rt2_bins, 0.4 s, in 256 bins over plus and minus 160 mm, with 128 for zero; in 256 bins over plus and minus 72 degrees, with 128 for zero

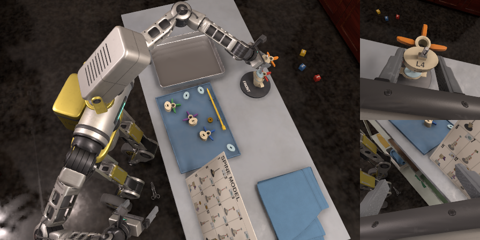R 283 -286 262, 18 78 -60, 95 3 32, 110. L 595 522 223, 60 43 -68, 58 -82 0, 50. Base. Camera 472 -455 1477, -12 41 -91, 95 30 1

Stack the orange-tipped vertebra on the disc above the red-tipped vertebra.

0 128 128 128 128 128 128 0 127 128 78 128 128 128 162 128 128 128
